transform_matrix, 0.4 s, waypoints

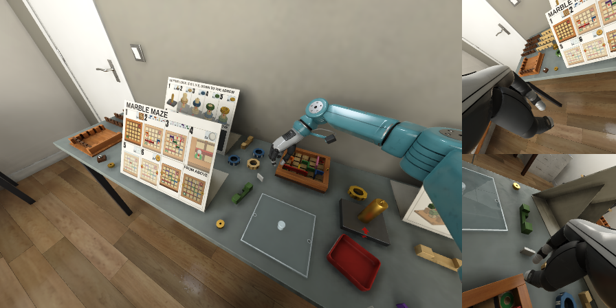R 553 -304 79, -1 2 -100, 3 100 2, 6, tips 15 32 124, 16 62 125, 6 43 74. L 381 423 328, 0 0 -100, -100 0 0, 6, tips 15 -31 124, 16 -62 125, 6 -44 74. Base. Head -14 41. Camera 179 -21 500, 73 -18 -66, -24 -97 0
right matrix: -0.999 0.033 -0.005 0.553 0.033 0.999 0.020 -0.304 0.006 0.020 -1.000 0.079; gripper: 0.006; thumb: 0.015 0.032 0.124; index: 0.016 0.062 0.125; middle: 0.006 0.043 0.074
left matrix: 0.000 -1.000 -0.002 0.381 -1.000 0.000 0.001 0.423 -0.001 0.002 -1.000 0.328; gripper: 0.006; thumb: 0.015 -0.031 0.124; index: 0.016 -0.062 0.125; middle: 0.006 -0.044 0.074
base: 0.000 0.000 0.000
head: -0.246 0.717

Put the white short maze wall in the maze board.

right matrix: -0.952 -0.307 0.005 0.554 -0.307 0.952 -0.001 -0.241 -0.004 -0.002 -1.000 0.069; gripper: 0.007; index: 0.015 0.062 0.125
left matrix: -0.001 -1.000 -0.002 0.381 -1.000 0.001 0.000 0.423 0.000 0.002 -1.000 0.328; gripper: 0.007; index: 0.015 -0.061 0.125; middle: 0.007 -0.044 0.074
